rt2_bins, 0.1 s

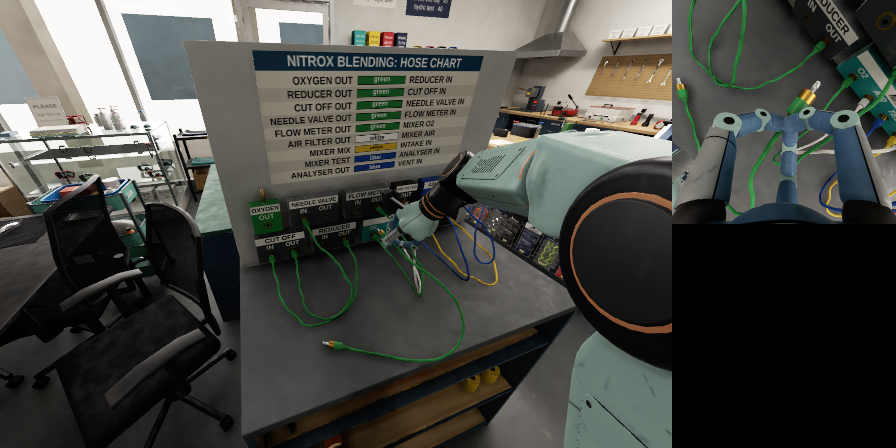R 517 -103 187, 46 28 -85, 38 -92 -10, 0, tips 0 -6 134, 8 2 128, -1 9 135. Base. Head -17 32. Camera 69 183 562, 81 -25 -53, -30 -95 0

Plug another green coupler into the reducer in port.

0 130 130 124 130 129 129 227 128 128 128 128 128 128 128 128 128 128 128 128 128 128
